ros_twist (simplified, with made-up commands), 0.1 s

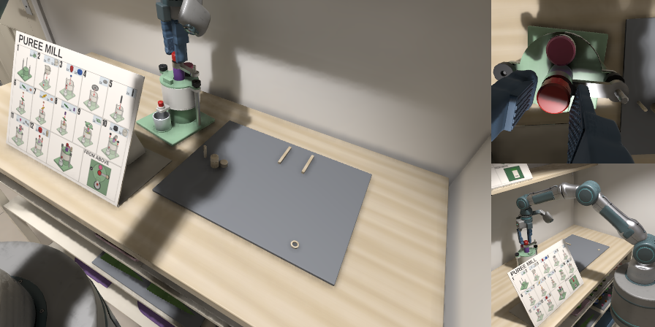R 679 232 215, 0 1 -100, -29 -96 -1, 35. Base. Camera 113 -322 546, 64 36 -68, 54 -84 6

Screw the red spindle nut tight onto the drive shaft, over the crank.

twist: {linear: {x: 0.017, y: 0.005, z: -0.007}, angular: {x: 0.01, y: 0.03, z: 1.04}}
gripper: {position: 0.035}
cmd_vel: {linear: {x: 0.000, y: 0.000}, angular: {z: 0.00}}
